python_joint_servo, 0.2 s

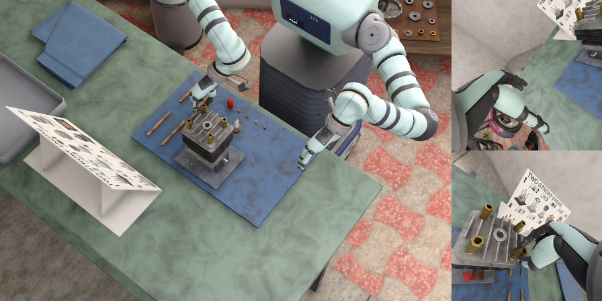R joints 132 40 -98 87 -126 105 -111, 576 -42 243, 1 0 -100, 87 -50 1, 6, tips 8 26 103, 18 51 105, 5 38 59. L joints 71 73 -15 103 118 -121 70, 539 307 286, 0 0 -100, -98 18 0, 81, tips 13 7 104, 17 -86 105, 3 -86 105. Torso joints 178. Base. Camera 1276 623 1719, -37 -31 -87, -62 79 -2
right.servo_j([2.308, 0.695, -1.703, 1.524, -2.202, 1.829, -1.938])
right.gripper.move(0.006)
right.move_thumb(0.008, 0.026, 0.103)
right.move_index(0.018, 0.051, 0.105)
right.move_middle(0.005, 0.038, 0.059)
left.servo_j([1.244, 1.271, -0.259, 1.804, 2.056, -2.113, 1.219])
left.gripper.move(0.081)
left.move_thumb(0.013, 0.007, 0.104)
left.move_index(0.017, -0.086, 0.105)
left.move_middle(0.003, -0.086, 0.105)
torso.move(0.178)
base.move(0.000, 0.000, 0.000)

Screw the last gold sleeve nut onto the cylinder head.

right.gripper.move(0.001)
right.move_thumb(0.004, 0.032, 0.103)
right.move_index(0.023, 0.044, 0.104)
left.gripper.move(0.080)
left.move_thumb(0.013, 0.008, 0.104)
